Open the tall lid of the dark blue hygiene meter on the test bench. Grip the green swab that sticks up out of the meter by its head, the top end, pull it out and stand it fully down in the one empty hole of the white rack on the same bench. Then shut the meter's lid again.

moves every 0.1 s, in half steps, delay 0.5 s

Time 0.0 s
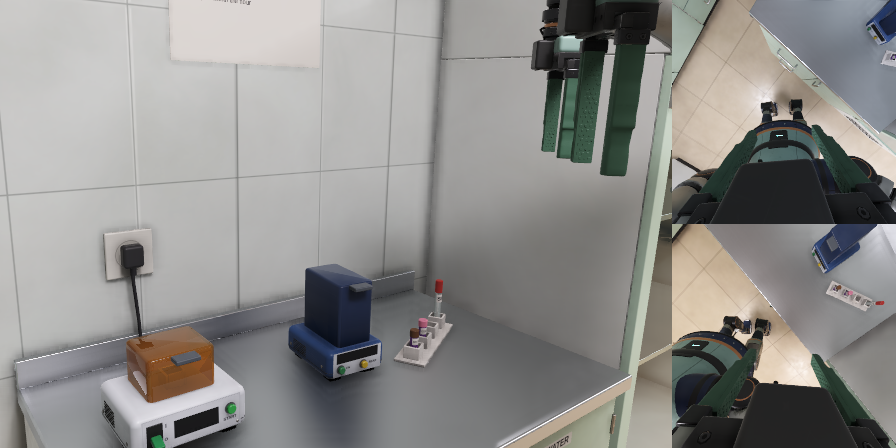C513 R573519450500600500513500599080e637489460 L555516378500600500513500599080e573482313

hold
R493506501501504503500e498506508
R479518502500508509500e494514521
R461536507502512514500e490526537
R447550511503518520500e490532542
R440562516505524525500e496528534
R436568519507526526500
R436576524509526527500
R436582528510526525500
R439584532511526523500
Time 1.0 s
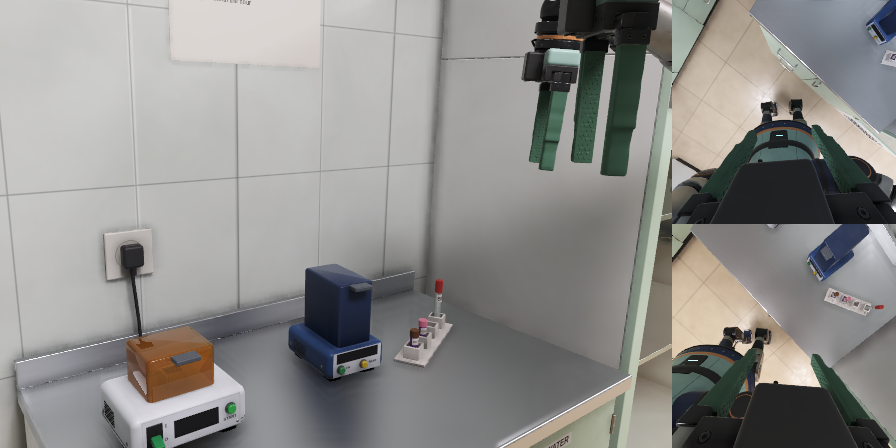C513 R566527451490599502522500598080e635494467 L555516378500600500513500599080e573482313

R441586533511526523500
R444586534511526522500
R447588538512526520500e455502509
R446588540513526518500e440500507
R446588540514528516500e423504510
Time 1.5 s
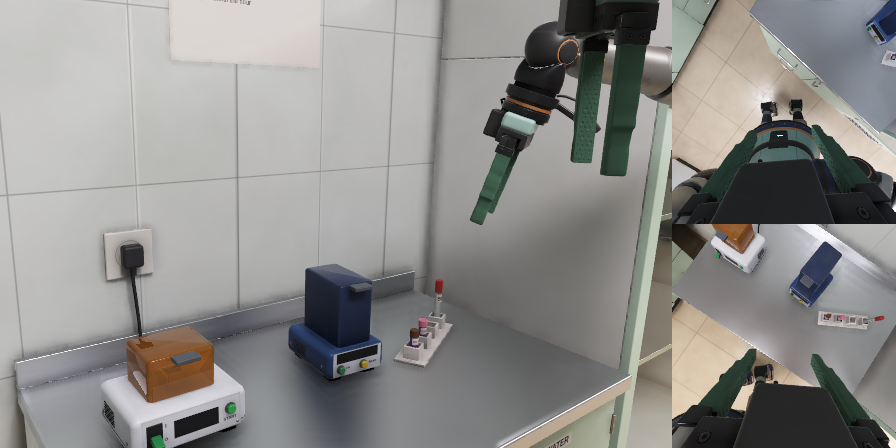C513 R548547458470594516545500589080e633498471 L555516378500600500513500599080e573482313

R448586541515528514500e410508508
R448586541515526514500e402524511
R446582540515526514500e395532507
R446578540516526513500e394544504
R452566532514522512500e410546501
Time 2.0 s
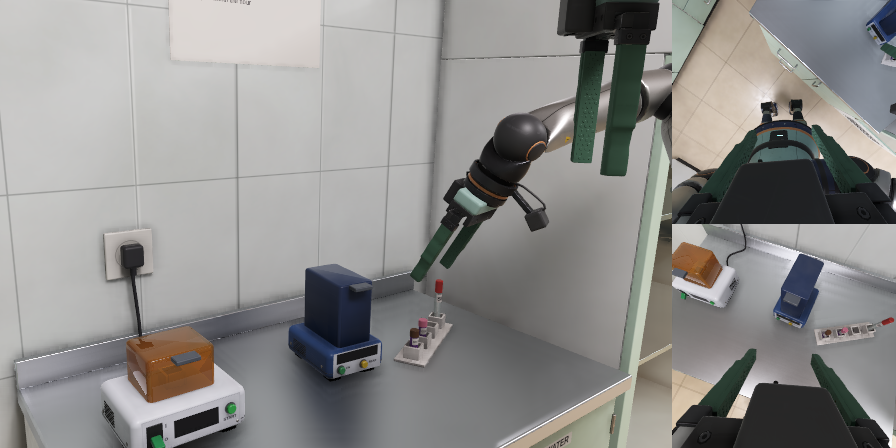C513 R533571468460585535566500575080e619498473 L555516378500600500513500599080e573482313

R465548525512516508500e435540500
R478526516506510505500e462528501
hold
hold
hold
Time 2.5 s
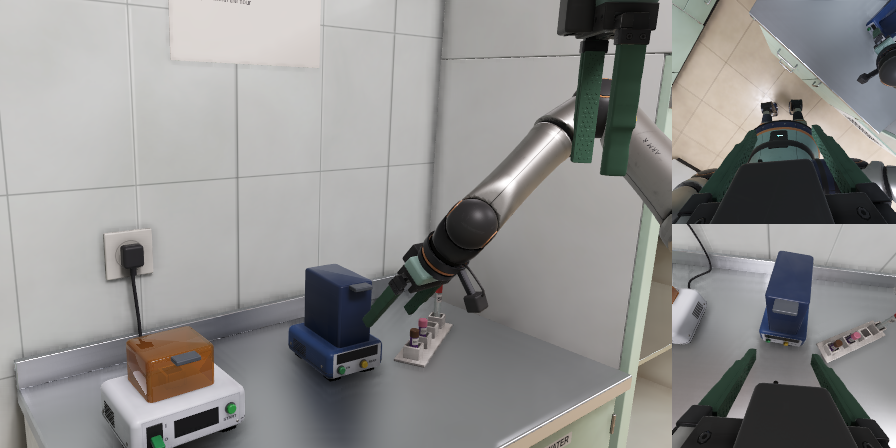C513 R519592477461574555581500558080e593507475 L555516378500600500513500599080e573482313

R500500500
R498502504
R491504513
R485506526498500499500
R477506536
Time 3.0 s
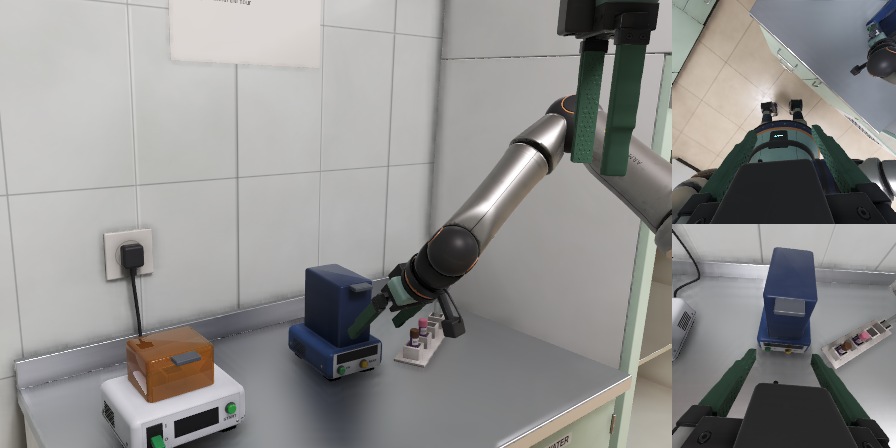C513 R517595480462571559584500554080e588510475 L555516378500600500513500599080e573482313

R475510541498500499500
R472516542498500499500
R473520540
R476520533
R483516525
R491508513
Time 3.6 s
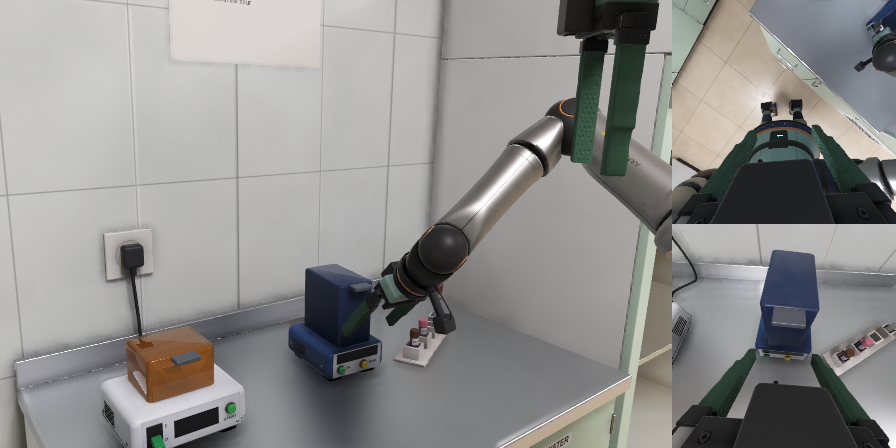C513 R513596486462572558584500554080e588513476 L555516378500600500513500599080e573482313

hold
hold
R500498500500500500488
hold
R500500500
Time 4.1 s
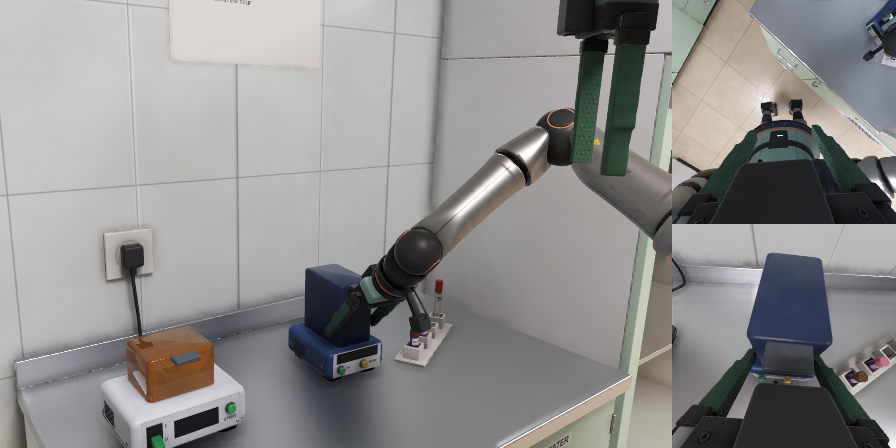C513 R507601495463573558584500554080e585516476 L555516378500600500513500599080e573482313

hold
hold
R497492501
R495476506
R487456516
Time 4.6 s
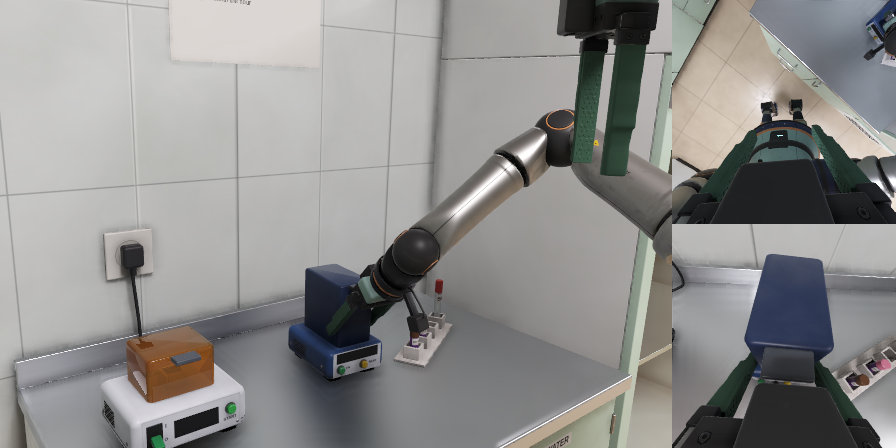C513 R507601495463573558584500554070e585516476 L555516378500600500513500599080e573482313

R479440528
R471436539
R464440549
R460450556
R456460560501500503500
R454472564
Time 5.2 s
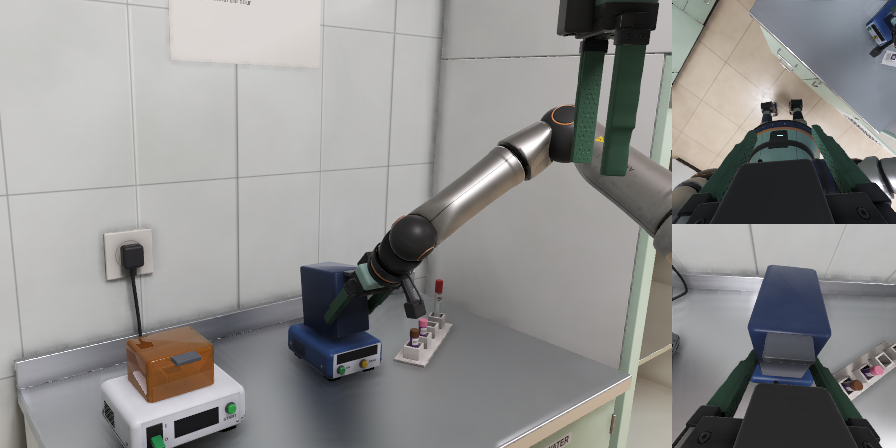C513 R505593498463573557584500554070e587513476 L555516378500600500513500599080e573482313

R450484567
R451498565
R454508564
R461514554
R472514537503500504500
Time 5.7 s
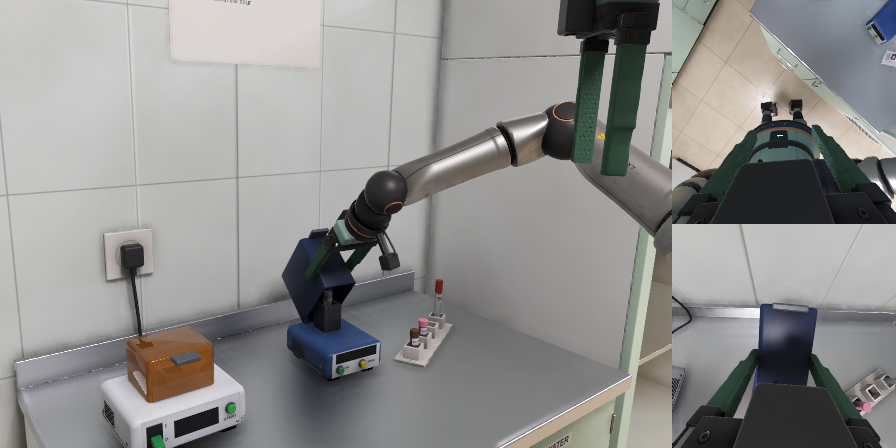C513 R495581514464574557584500554070e584514475 L555516378500600500513500599080e573482313

R483510520
hold
hold
hold
R498500499499500502510
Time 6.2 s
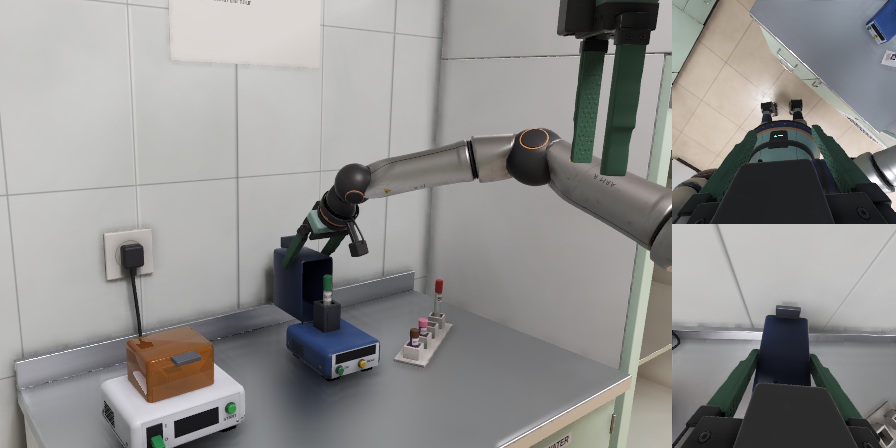C513 R486583529464574557584499554070e573525472 L555516378500600500513500599080e573482313

hold
hold
R504500502500502500500
R504500500
R512504486
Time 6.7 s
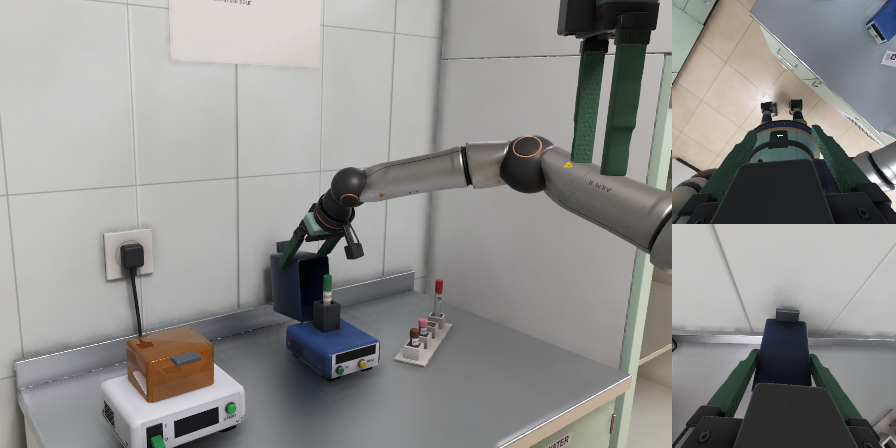C513 R484583530463573557584500555071e572526472 L555516378500600500513500599080e573482313

R522506471
R533508454502500501500e536468514
R539510446502502501500e537468512
R543514443502510501500e527472505
R540514449502514501500e512474495
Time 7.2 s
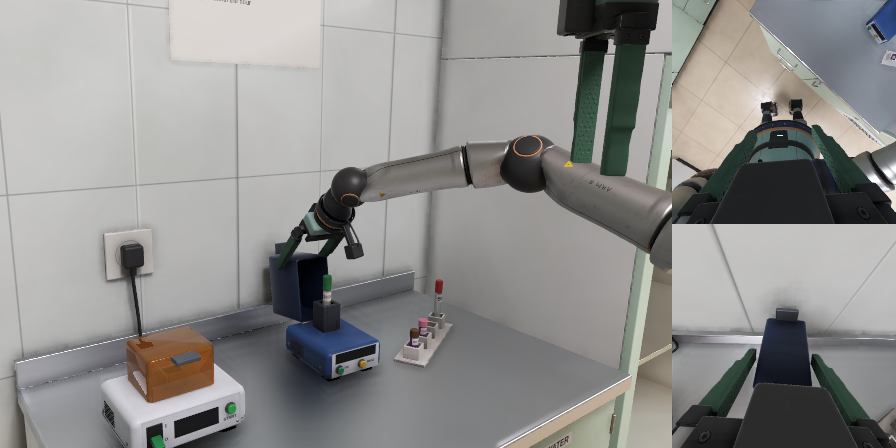C513 R485584529463573558584500554080e573524472 L555516378500600500513500599080e573482313

R532514460501514498500e502482492
R521510472501512498500
R512506486500508500500
hold
hold
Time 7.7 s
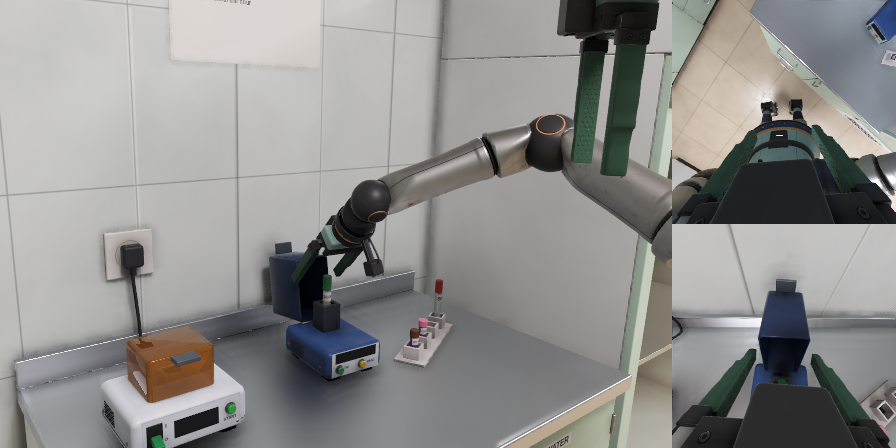C513 R495586515465571561587500549080e581516474 L555516378500600500513500599080e573482313

R499500502498500499460
R500500500500500500460
R500500500500500500460
R500500500500500500460
R498500499500500500460
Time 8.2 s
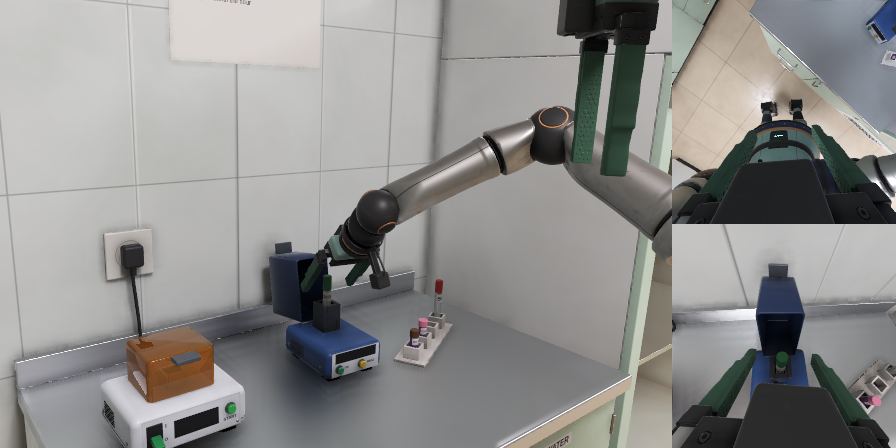C513 R498588511469571563590500544080e580515473 L555516378500600500513500599080e573481313

R500500500500500500465
R500500500
hold
hold
hold
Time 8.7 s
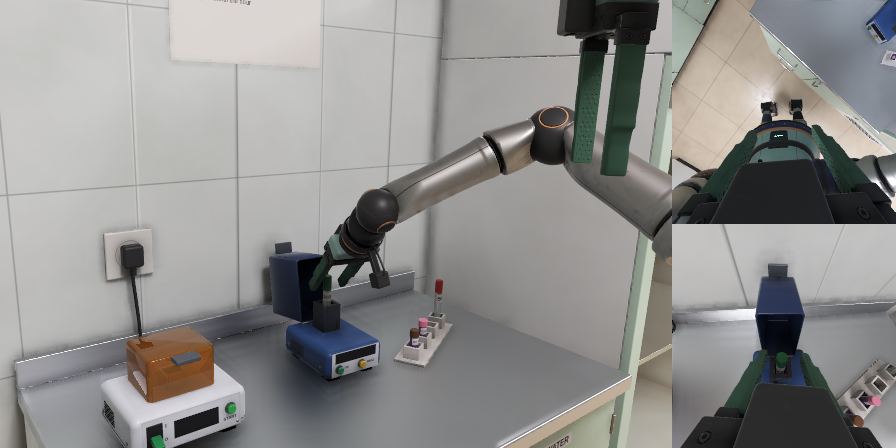C513 R497588511469571563590500544039e580515473 L555516378500600500513500599080e573481313

hold
R500494500500500500497
R500482500
R500468500
R500456500
R500444500
R498440499e516486499
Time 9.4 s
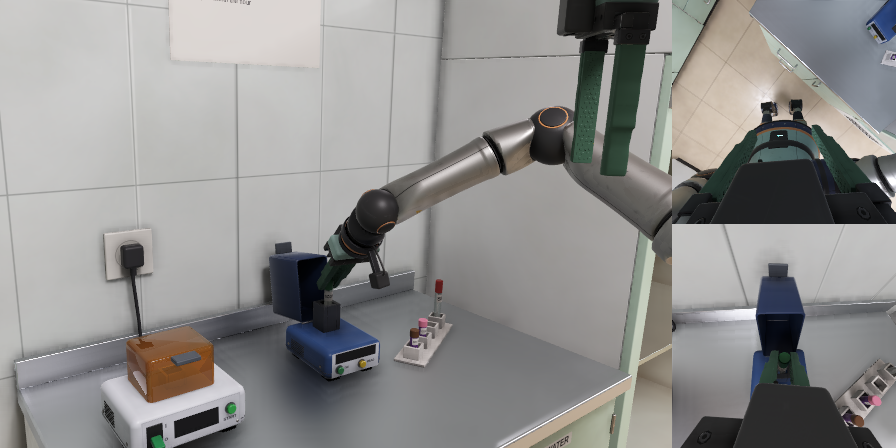C513 R497588511469571563590500544015e580515473 L555516378500600500513500599080e573481313

R510446507501502498500e523500512
R529454522500508500500e533500519
R554476539500514500500e544500525
R576500548500518500500
R590516553501520498500
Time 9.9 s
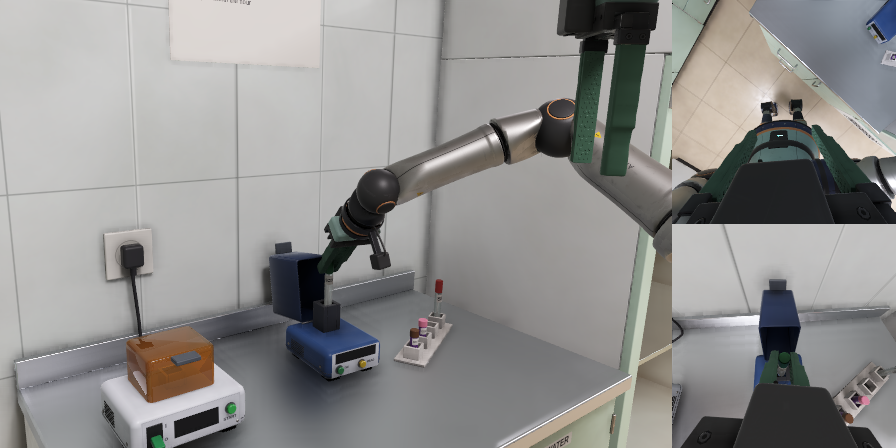C513 R497577511469571563590500544015e584511472 L555516378500600500513500599080e573482313

R595516551501522498500
R599512548502522501500
R600512547502522501500
R600512547500524500500e569536528
R595512547501524498500
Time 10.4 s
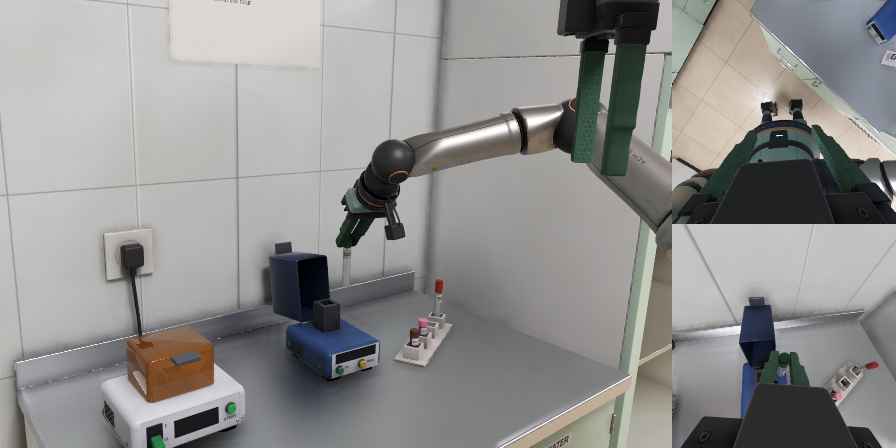C513 R511570519476571566594500535015e596512479 L555516378500600500513500599080e573482313

R586526542501522498500
R569542531501522498500
R546550519500520500500
R522546509500514500500
R509530505501508498500
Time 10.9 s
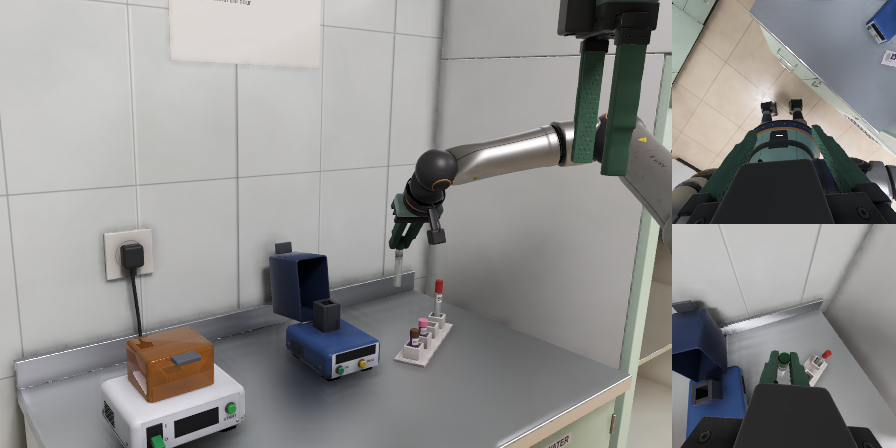C513 R537574532489571570599501515015e615520487 L555516378500600500513500599080e573482313

R502512501
hold
R500500500
hold
hold
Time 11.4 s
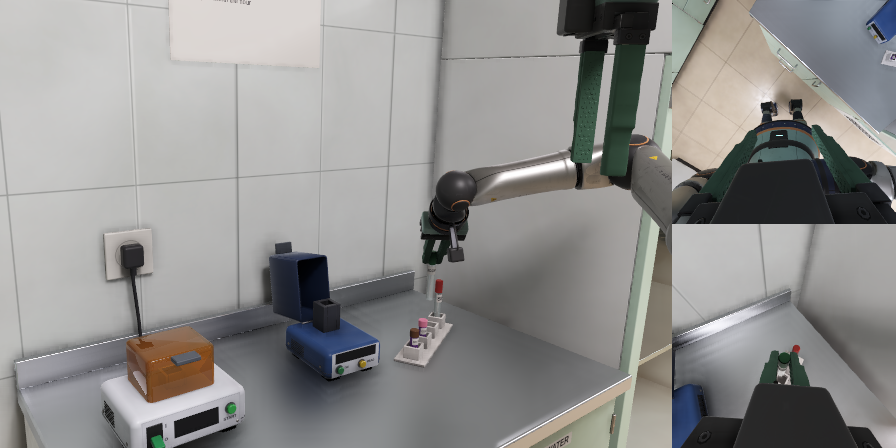C513 R550585537501571571600500499015e619526489 L555516378500600500513500599080e573482313

R501508498
R502520496
R502530496
R502534496e499522506
R502536496e497520505
R502538496
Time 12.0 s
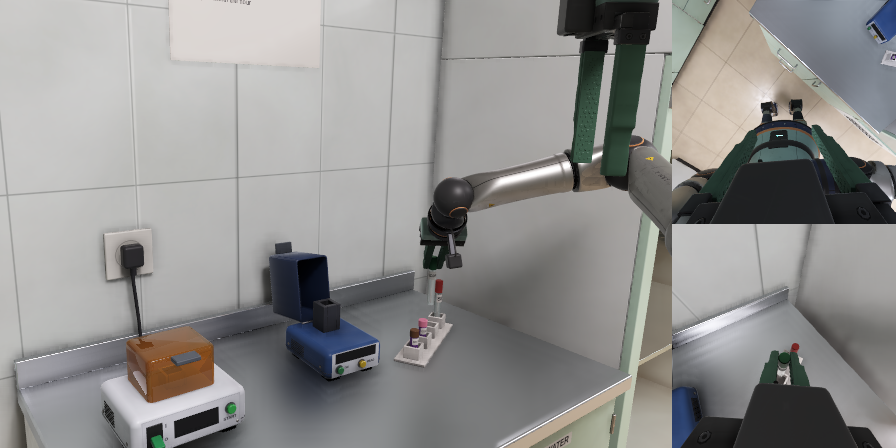C513 R550586537501571571600500498015e618526489 L555516378500600500513500599080e573482313

R499536497499500502500
R498534499
R499526502
R500520500
R500510500
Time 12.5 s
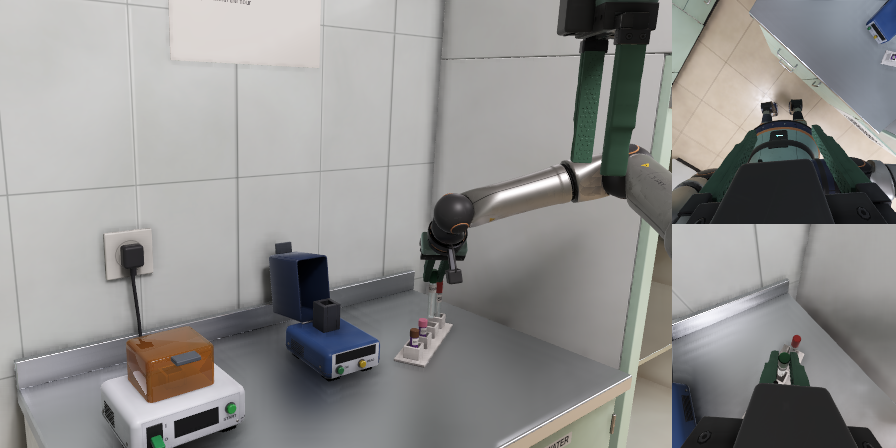C513 R551595537502571571600500498015e617530490 L555516378500600500513500599080e573482313

R500504500
hold
hold
R500500500498500499533
hold
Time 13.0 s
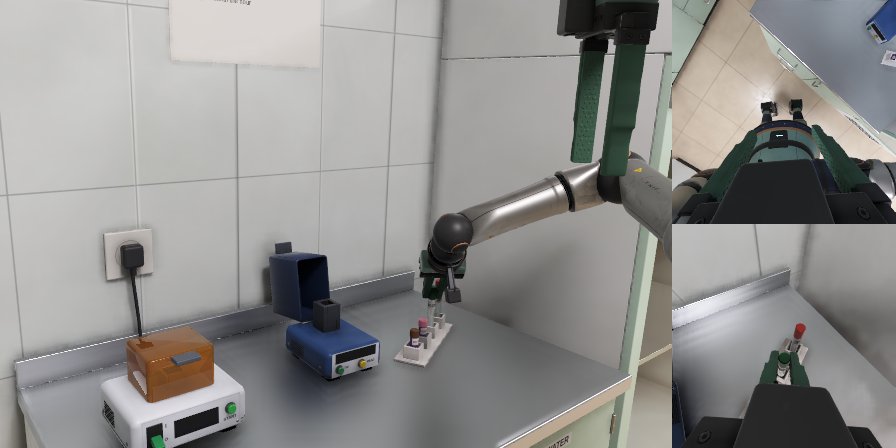C513 R551602536501571571600500498015e616532491 L555516378500600500513500599080e573482313

hold
hold
hold
hold
R501498498
R499486493
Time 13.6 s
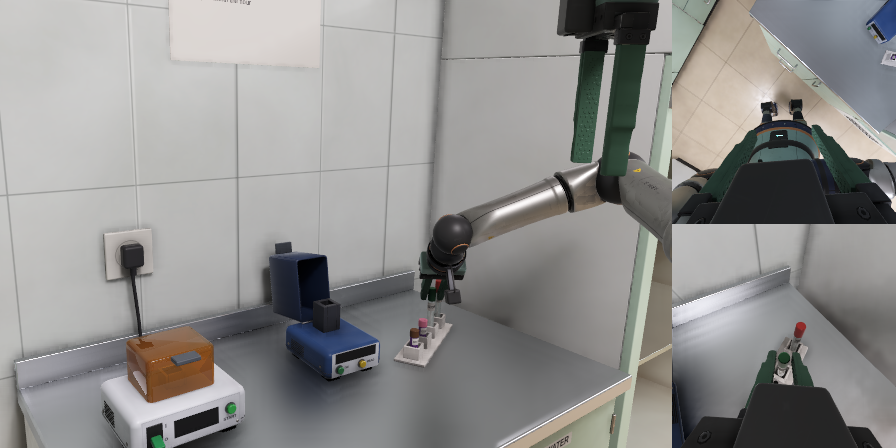C513 R551602536501571570600500498035e616532491 L555516378500600500513500599080e573482313

R500472487
R501456480
R498444477501498498500
R486432479503488499500
R469428482502476501500e514480494
